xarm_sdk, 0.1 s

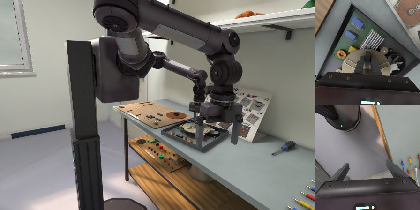R 201 -520 213, 0 0 -100, 97 -25 0, 110. L 538 -67 61, 0 0 -100, 71 -70 0, 20. Base. Camera -210 -864 466, 48 83 -27, 87 -49 2
right.set_servo_cartesian([201.1, -520.2, 212.8, 179.9, 0.2, 75.6])
right.set_gripper_position(850)
left.set_servo_cartesian([538.1, -67.4, 61.4, 180.0, 0.2, 45.6])
left.set_gripper_position(154)
base.move(0.0, 0.0, 0.0)

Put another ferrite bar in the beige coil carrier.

right.set_servo_cartesian([201.0, -520.4, 212.8, 179.8, 0.3, 75.6])
left.set_servo_cartesian([534.0, -59.1, 80.5, 180.1, 0.2, 47.1])
base.move(0.0, 0.1, 0.0)
